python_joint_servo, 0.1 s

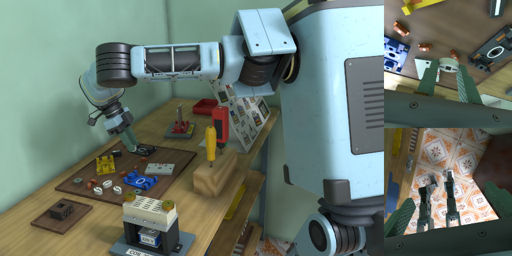R joints 102 37 -57 131 -76 115 -85, 329 -157 301, 0 0 -100, 0 -100 0, 110. L joints -32 95 24 81 119 -77 52, 331 575 74, -16 -37 -92, 92 -39 0, 30. Torso joints 457. Base. Camera -723 545 572, 91 -15 -39, -18 -98 -4
right.servo_j([1.781, 0.648, -0.991, 2.291, -1.326, 2.013, -1.478])
right.gripper.move(0.110)
left.servo_j([-0.550, 1.653, 0.427, 1.407, 2.072, -1.346, 0.899])
left.gripper.move(0.030)
torso.move(0.457)
base.move(0.000, 0.000, 0.000)

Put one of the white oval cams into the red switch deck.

right.servo_j([1.774, 0.650, -0.995, 2.291, -1.332, 2.011, -1.482])
left.servo_j([-0.640, 1.786, 0.494, 1.423, 2.170, -1.299, 0.982])
left.gripper.move(0.028)
torso.move(0.458)
